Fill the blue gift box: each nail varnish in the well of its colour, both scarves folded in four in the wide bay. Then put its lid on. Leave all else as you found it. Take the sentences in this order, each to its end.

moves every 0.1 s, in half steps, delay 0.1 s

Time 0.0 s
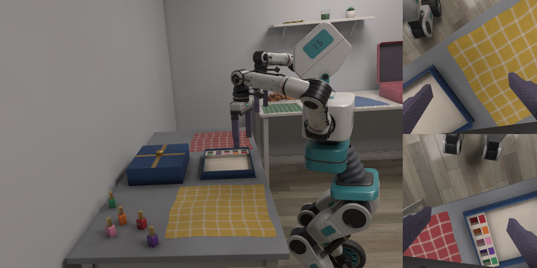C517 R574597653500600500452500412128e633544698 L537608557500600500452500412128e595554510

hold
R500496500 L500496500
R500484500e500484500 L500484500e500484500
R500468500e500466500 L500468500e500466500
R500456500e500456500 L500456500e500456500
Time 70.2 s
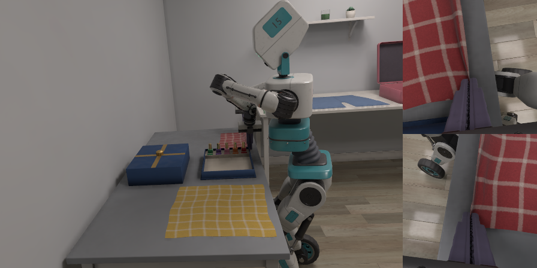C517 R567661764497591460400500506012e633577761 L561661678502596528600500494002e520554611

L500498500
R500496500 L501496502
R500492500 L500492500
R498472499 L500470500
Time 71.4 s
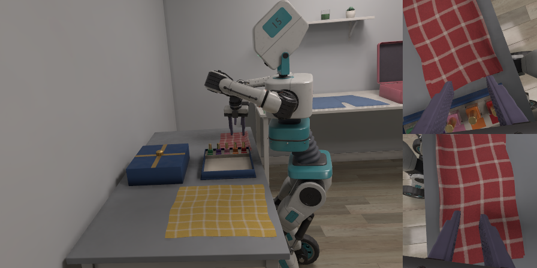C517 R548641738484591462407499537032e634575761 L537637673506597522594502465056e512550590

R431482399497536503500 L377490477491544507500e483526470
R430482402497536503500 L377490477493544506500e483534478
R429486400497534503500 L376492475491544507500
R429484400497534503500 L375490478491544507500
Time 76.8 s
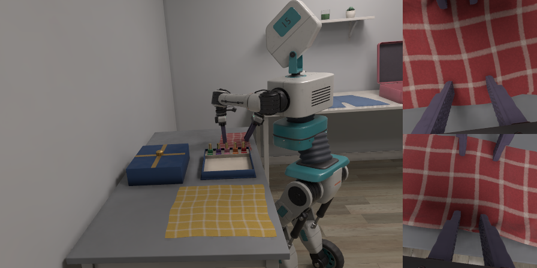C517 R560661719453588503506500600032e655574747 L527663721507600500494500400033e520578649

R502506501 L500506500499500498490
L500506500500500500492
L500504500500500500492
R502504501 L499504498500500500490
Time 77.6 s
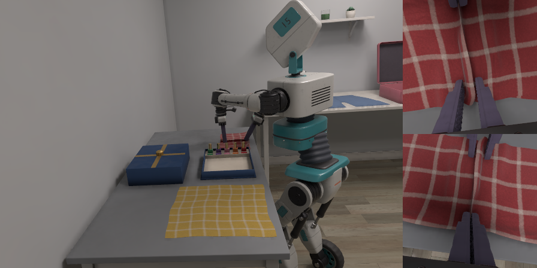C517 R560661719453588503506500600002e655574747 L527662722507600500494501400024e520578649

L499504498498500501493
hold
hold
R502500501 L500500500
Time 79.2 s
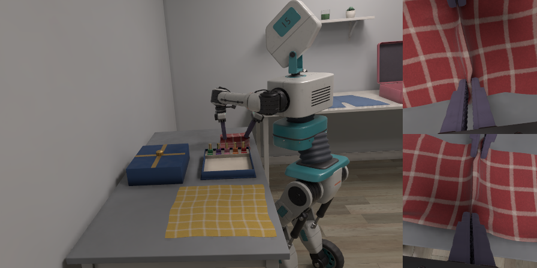C517 R560658719453588503506500600002e656573747 L527659721508600499494500400008e520576648

R500518500 L500518500501500502516
L500510500
R502504499 L501506502
L502504506
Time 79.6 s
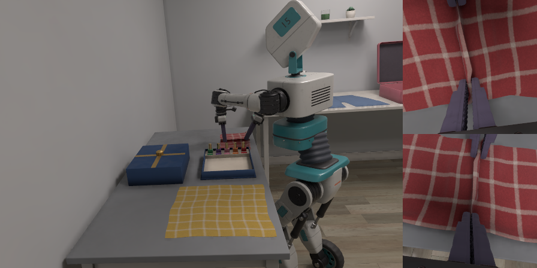C517 R560660719453588503506500600002e656574747 L527662721507600499494500400014e520578649

L502504508
L503502510
L500502508500500500490
L500502506500500500490
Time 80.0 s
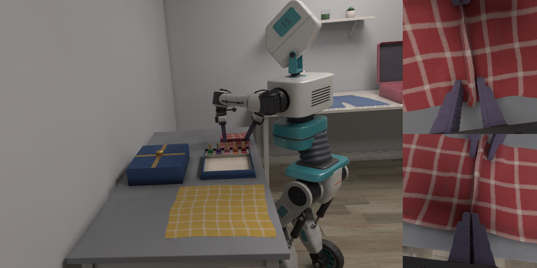C517 R560660719453588503506500600002e656574747 L528662723507600499494500400024e522579650

L501500502500500500490
L500498500
L500498500502500499490
L500498500502500499493
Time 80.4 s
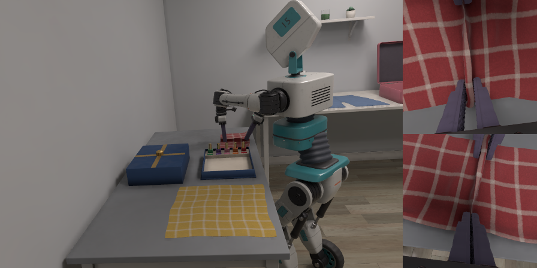C517 R560660719453588503506500600002e656574747 L528662723507600500494500400013e522579650

L500496500500500500494
R500494500e500490500 L500490500
R500486500e498486499 L500484500
R499478498e502486499 L500478500
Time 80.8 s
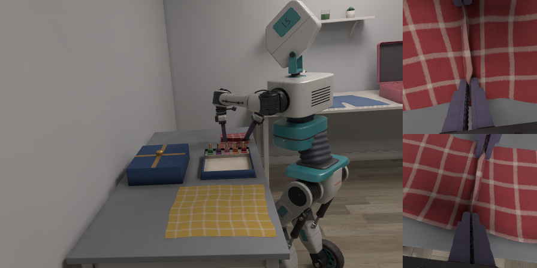C517 R560659719453588503506500600002e656573747 L528660723507600500494500400006e522577650

R500476500e506488500 L500476500
R500486500e502492499 L499484498
R500494500e500492500
Re500498500 L498500501
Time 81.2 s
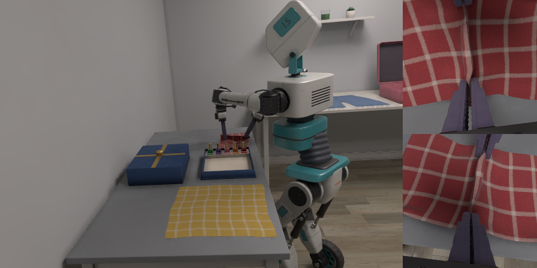C517 R560655719453588503506500600002e656571747 L528657723507600500494500400006e521575650

hold
hold
hold
R500512500 L500512500
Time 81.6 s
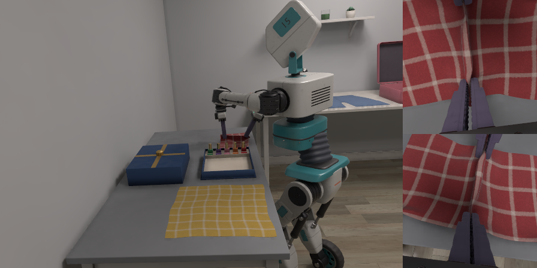C517 R560656719453588503506500600002e656571747 L528657723507600500494500400006e521576650

R500524500 L500522500
R500524500 L500524500
R500518500 L500518500500500500518
L500512500
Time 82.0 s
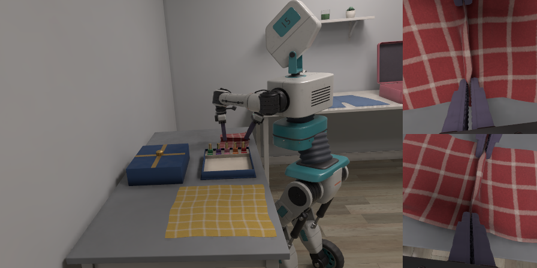C517 R560660719453588503506500600002e655574747 L528661723507600500494500400006e522578650

L500508500
L501504496
L500502492
L500502492
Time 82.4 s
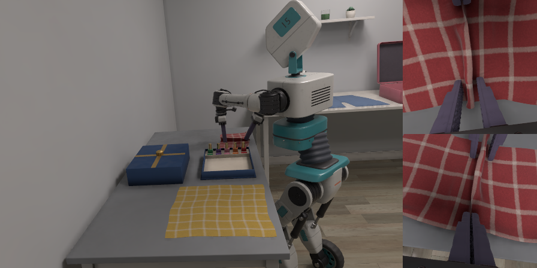C517 R560660719453588503506500600002e655574747 L528662722507600500494500400024e521578650

L498502492500500500490
L498500494500500500490
L499500498500500500490
hold
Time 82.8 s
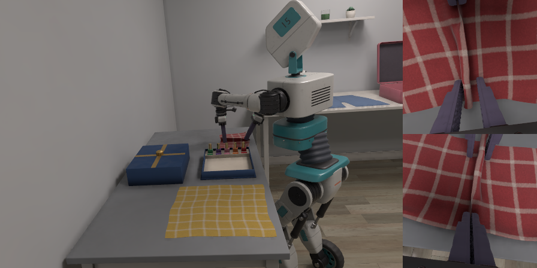C517 R560660719453588503506500600002e655574747 L527662722507600500494500400018e520578648

L500498500499500498491
R500502500 L500498500499500498493
L500496500500500500500
R500494500 L502490499500500500495
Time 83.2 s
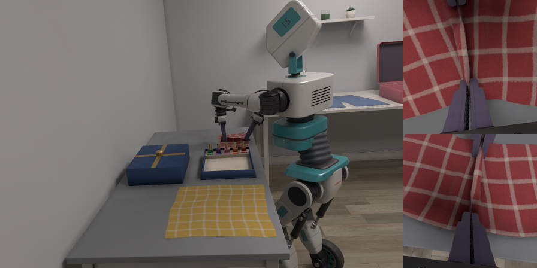C517 R560660719453588503506500600002e655574747 L527662721507600500494500400004e520578648

R500486500 L500484500
R500478500 L500478500
R500476500 L500476500
R500484500 L500484500
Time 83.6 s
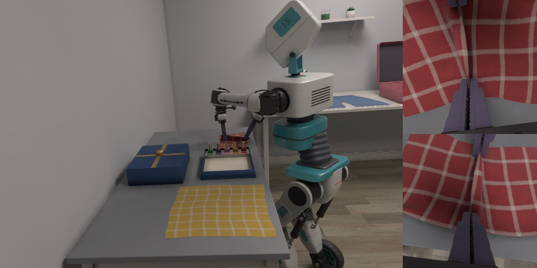C517 R560656719453588503506500600002e656572747 L528658722507600500494500400003e519576648

R500494500
hold
R500500500
R500496500 L500496500
R500474500e504480499 L500474500
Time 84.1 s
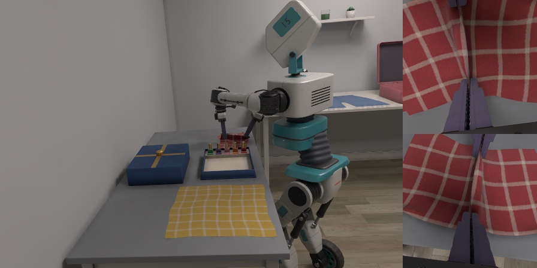C517 R560656719453588503506500600002e656571747 L528657722508600500494500400003e519575648

R500448500e508468498 L500448500
R500428500e509460495 L499426498
R500418500e513456494 L502416499
R500414500e515458494 L502414499
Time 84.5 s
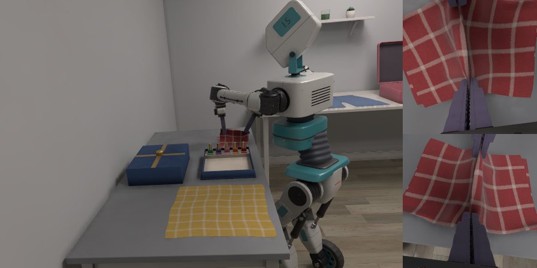C517 R560643719453588503506500600002e659563746 L527645721507600500494501400003e518568647

R500414500e512460492 L500414500
R498414501e510462491 L500414500
R498414501e510464491 L502414499
R499414504500496500500e512468490 L504414499498498501500
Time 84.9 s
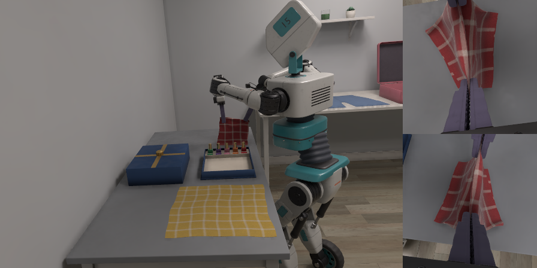C517 R560622719453588503506500600002e661555744 L528623722508600500494501400003e520559646

R500414508500492500500e514472492 L503414497498492501500
R501416516500484500500e515480494 L503416495500482500500
R502416520500476500500e513486494 L504416493500476500500
R502418522500472500500e507490496 L504418493500472500500
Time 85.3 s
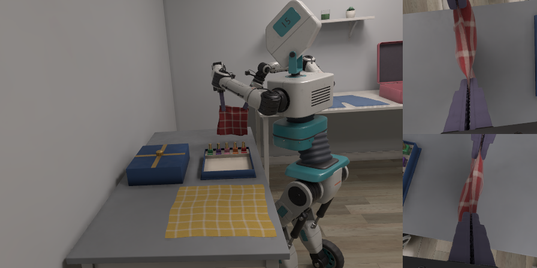C517 R560606722453588499497500600002e665550743 L528607721507600500503500400003e524550646

R501422527500470500500e499494498 L508422491500470500500
R500432529501466498500e489494499 L509432489501466498500
R499448532501462498500e477496498 L512446490502464493500
R496464530503460495500 L510462491503462489500
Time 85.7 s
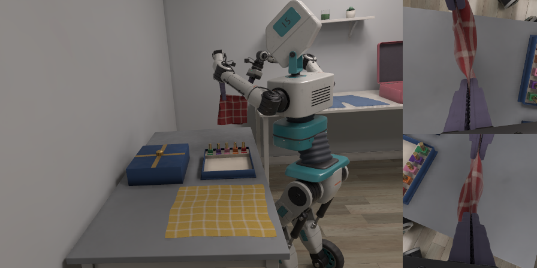C517 R561590728456589488474500596002e662549742 L530591719508600503526501404003e526543644

R498480530504462493500 L512476492506460484500
R497490526504466493500 L510488493506466486500
R498498521503472495500 L509494493505472488500e475492472
R499502513501484498500 L506498498502484493500
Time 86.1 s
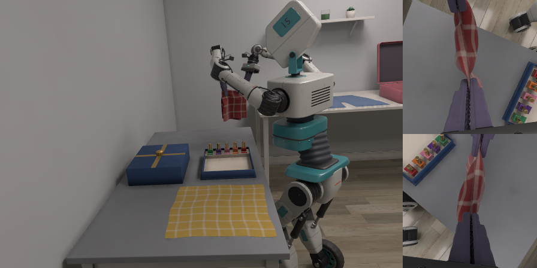C517 R560585733464591478449501586002e654549742 L533586717516598510551501414003e521541638

R502500506502494499500 L502500499
R501500502
hold
hold
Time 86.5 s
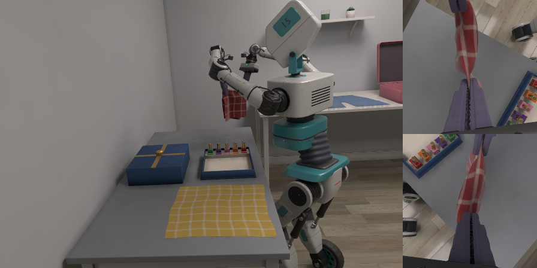C517 R560585735466591477444500583002e653549742 L533586717517598511555500416003e520541637

hold
hold
hold
hold
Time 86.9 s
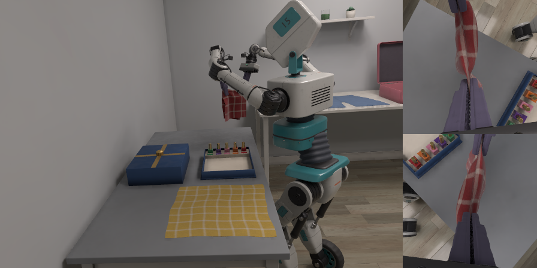C517 R560586735466591477445500583002e653549742 L533586717517598511555500416003e520541637

hold
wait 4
B500500505
B500500513
B500500524
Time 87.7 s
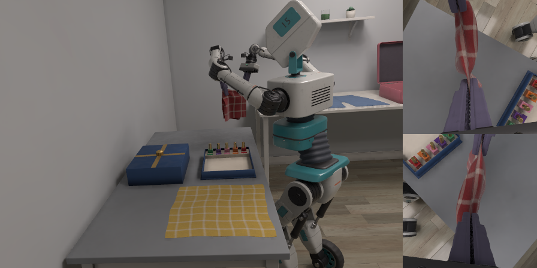C517 R559586734466591477444500583002e651549742 L532586716517598511556500417003e520541635

B500500534
R498500499 L498500499 B500500544
B500500552
R499500498 L499500498500498500500 B500500559
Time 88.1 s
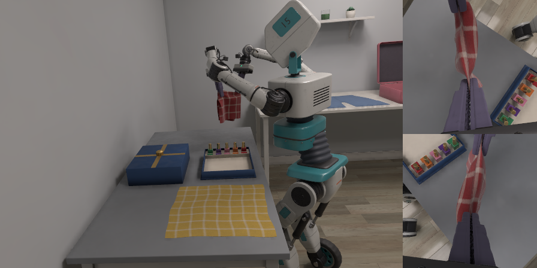C517 R547586726469591473435500576002e636549745 L522586705516598513565500424003e519541622

R499500498 L499500498 B500500566
B500500571
B500500575
L499500498 B500500578
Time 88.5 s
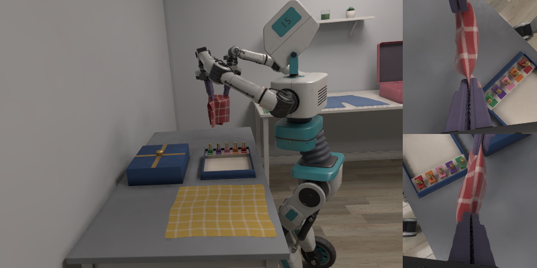C517 R527586708475591468421500561002e609549744 L507586682513598516579500439003e521541599

B500500580
R499500498 B500500580
B500500578
B500500575
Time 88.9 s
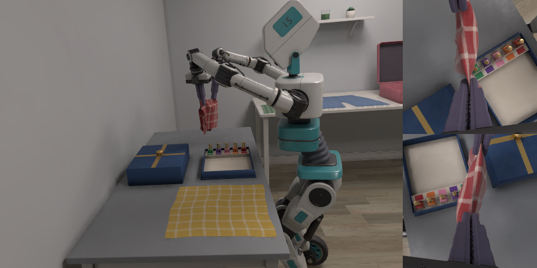C517 R509586681484591463408500540002e580549736 L496586652508598519592500460003e529541574

B500500571
R501500502 B500500566
B500500559
L501498502 B500500552
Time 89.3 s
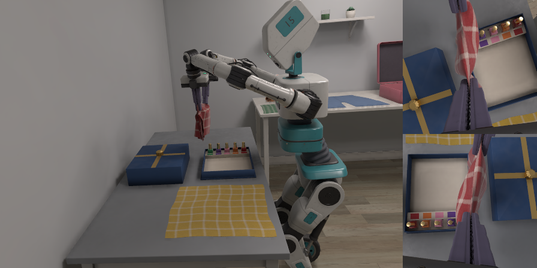C517 R498586655492591460402500520002e557549725 L492586624504598521598500480003e540541556

B500500543
R501500502 B500500534
L501500502 B500500524
R501500504 B500500514
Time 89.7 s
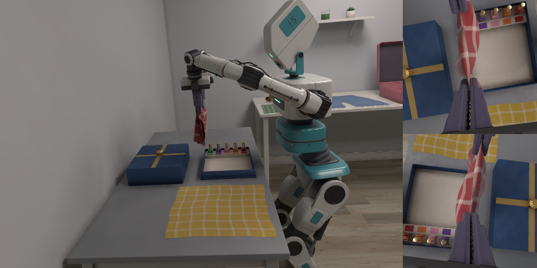C517 R495586640497591459400500508002e547549717 L493586608502598521600500492003e548541547

hold
L501500502
hold
hold
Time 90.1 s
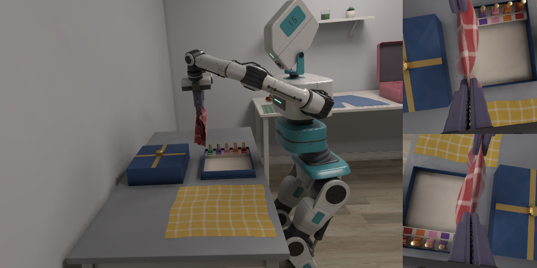C517 R495586638497591459400500507002e546549717 L493586606501598521600500493003e548541547

hold
L500500500
hold
hold
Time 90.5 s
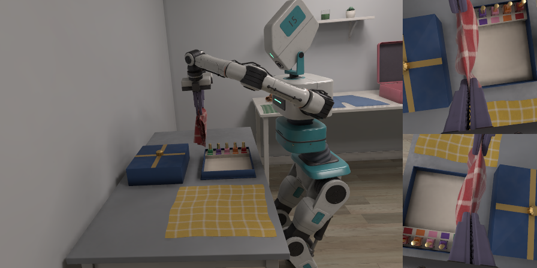C517 R495586638497591459400500507002e546549717 L493586606501598521600500493003e548541547

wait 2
R500524500 L500524500
R498550501 L498550501
R498566501 L496564499
R498566501 L498566499
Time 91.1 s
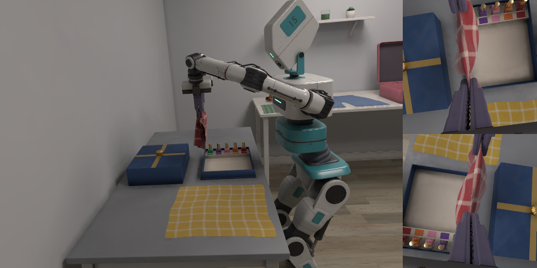C517 R495595638497591459400500506002e546553719 L493595606501598520600500493003e547544544

R501566502 L500568500
R502568501 L502568501
R513568501 L512566499
R525566499 L524564497
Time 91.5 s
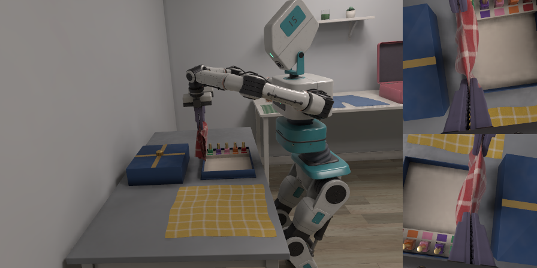C517 R495608638497591459400500507002e546560722 L493608606501598521600500494003e546551539

R536560496e513516523 L534562496
R543558496 L543558496
R545554497502500499500 L546554495502500499500e510510464
R549554496504500499500 L549552496504500499500
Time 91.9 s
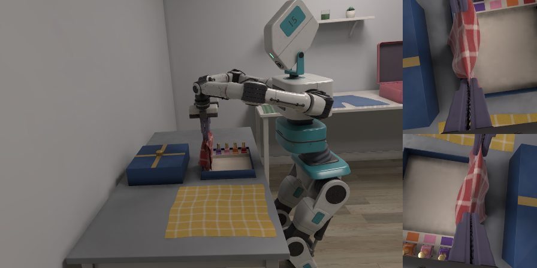C517 R503621638497591459400500507002e548563727 L501621605501598521600500494003e547554532

R553552497506500498500 L553550495508500498500
R555550497510500499500 L555548495510500497500
R555548497512500499500 L555544495510500499500
R555548497510500499500 L555544495510500499500
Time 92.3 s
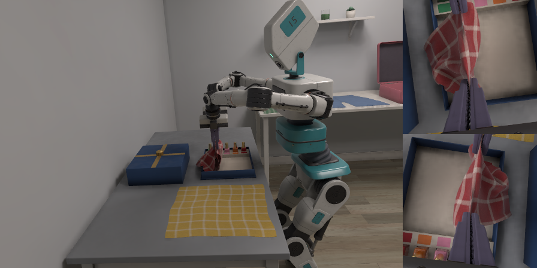C517 R515632637497593465400500507002e549565728 L512632605502597526600500494003e551559522

R558548498510500499500 L557546494510500499500
R558548498510498499500 L557546494510500497500
R558548498512498497500e487500485 L557544494510500499500
R556548498512500497500 L555544495510500499500
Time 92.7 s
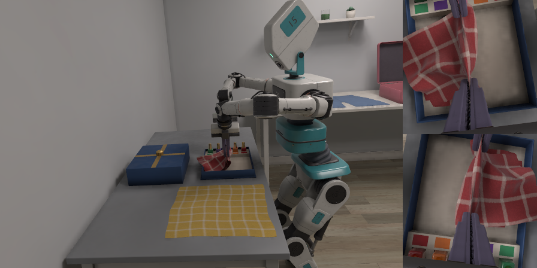C517 R529644636498596472400500507002e548567727 L527644604502594534600500493003e555564514

R556548498512500499500 L555544495510500499500
R554546499510500499500 L552544493508500498500e519520472
R544540500512500499500 L541536492506500498500
R534534501512500499500 L531530493
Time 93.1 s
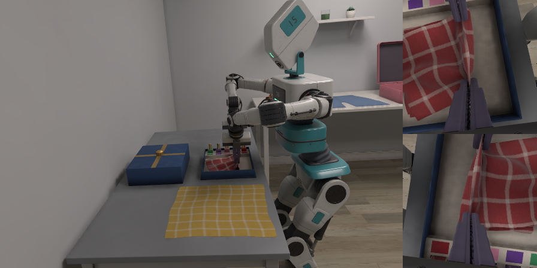C517 R540653635498598479400500507002e544569722 L538653603503591540600500493003e559569508

R527530500512500499500 L524528495
R521526502512500499500 L519524494
R511516503 L509512495
R503508503
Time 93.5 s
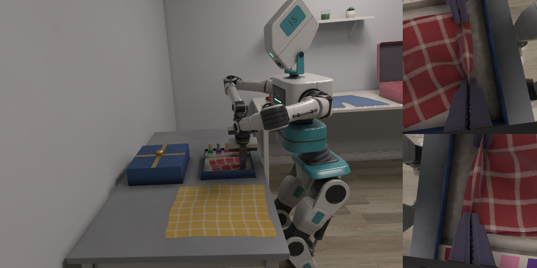C517 R544658635499599485400500507002e541570717 L542657603503591541600500493003e559571507

hold
L497500497
R499502504504500499516 L497500497500500500515
hold
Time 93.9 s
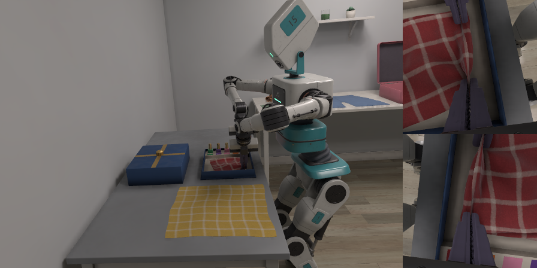C517 R544658635499599485400500507002e541570717 L543657603503591541600500493003e559571507

R499500504 L496498495
R498498501 L497496497
R498496499 L498496499
R498496501
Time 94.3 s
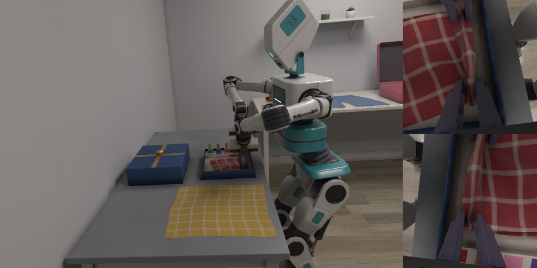C517 R544658635499599486400500507018e540570716 L542657603503591541600500493018e560571507

R498492501 L498494501
R500468500 L498470501
R499440498 L500444500
R498418494 L499422498
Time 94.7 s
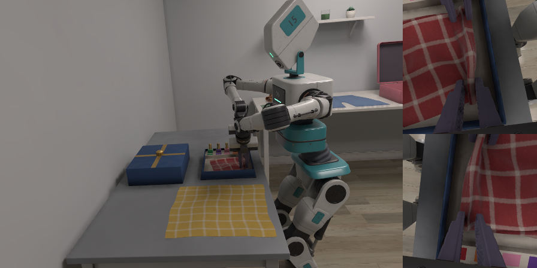C517 R544651635499599486400500507018e541566717 L542650603503591541600500493018e561568506

R494410487500500500514e510448497 L497412490498500501514e518454491
R479422456494500500500e498458478 L487420462492500500500e528456482
R463442423487500499500e483478455 L478440429487500499500e538470472
R447468397485500500500 L467468401484500501500
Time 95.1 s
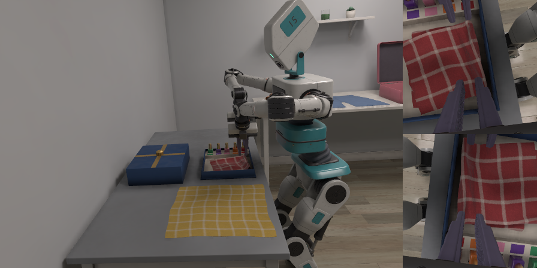C517 R541635628499599483400500507030e541558713 L540635597502593537600500493018e567560502

R441488384484500501500 L462490384478500502500
R440496378482500503500 L460500376475500501500
R438498378480502504500 L458500375475500501500
R438498378480502504500 L458500375476502503500e532498480
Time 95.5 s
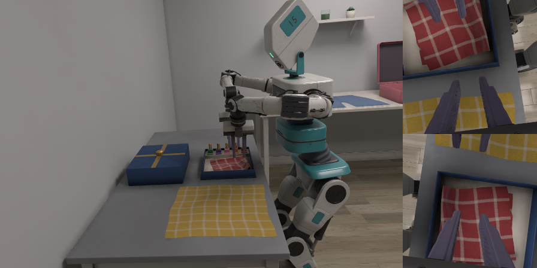C517 R529632603498596472400500507032e534562695 L532632572501597523600500493032e576560495

R438498378482500503500 L458500375476502503500e529496483
R439498382482500503500 L459500372475500501500e521498488
R443498387482502503500 L459500372475500501500e516500491
R454500411484502503500 L458500375476500503500e514504492
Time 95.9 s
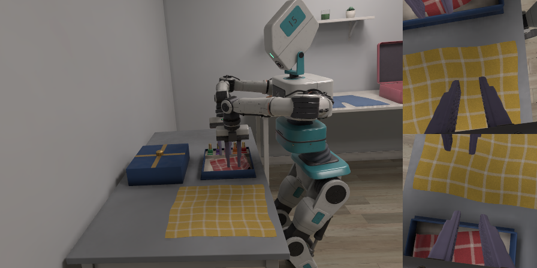C517 R516631578498592460400501507032e532567676 L524632545501600506600500493032e581560492

R468500439488502503500 L458500375476500503500e509502495
R481500470 L458498375476500503500e504496499
R493500490 L458498375476500503500
R498502499498500501500 L458498375474500503500
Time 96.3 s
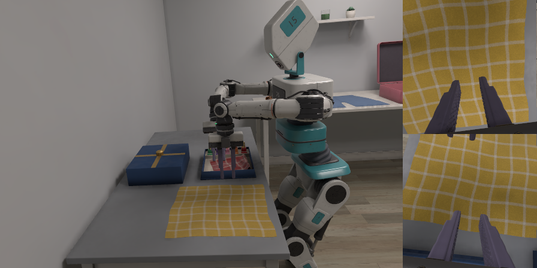C517 R511631566496589454400500508032e532570670 L514631514499599488600500492032e583560491

R500502500 L458498377474500503500
L459498379476500503500
L461498386478502502500
L470498409482502503500
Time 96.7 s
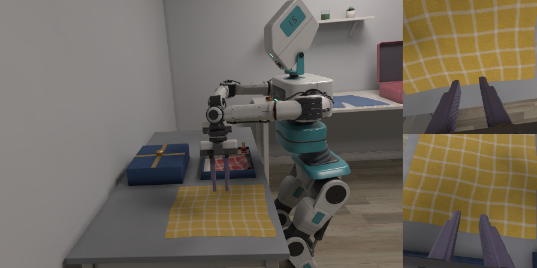C517 R511631566497589454400500508032e532570670 L507631491498596474600500493032e581561492

L478498438486500502500
L487498468
hold
hold
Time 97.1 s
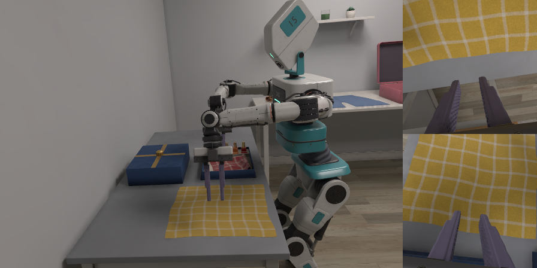C517 R511631566496589454400500508032e532570670 L503630479498594466600500492032e579562493

hold
hold
hold
L498502501
hold
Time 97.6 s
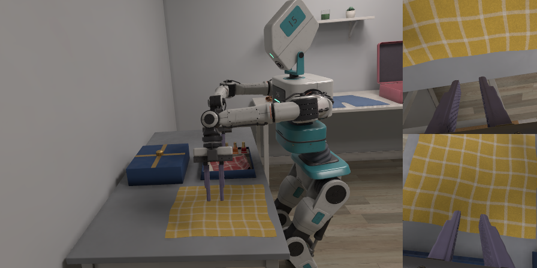C517 R511631566496589454400500508032e532570670 L503631480498594466600500492032e579562493

hold
hold
R500526500 L500526500e500502500
R498554499 L501556502e498508501
R498574499 L501578502498500501500
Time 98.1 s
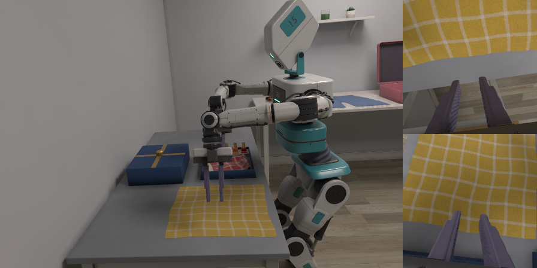C517 R511635566497589454400500508032e532573670 L503634480498594466600500492032e579562493

R498580499 L500584500
R498578501 L502582501
R498572501500498500500 L501574502
R500558500 L500556500
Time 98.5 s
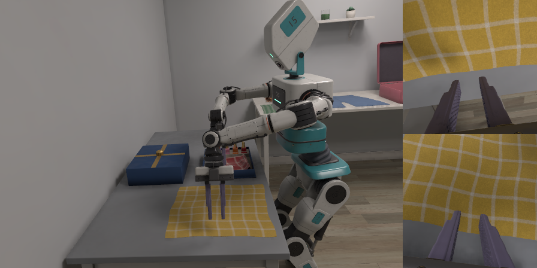C517 R510652566497589454400500508032e532582669 L504652480498594465600500493032e576568494

R500542500 L500542500
R500534500 L500534500
R500530500501500502468 L500530500500500500468
R500516500 L498516501
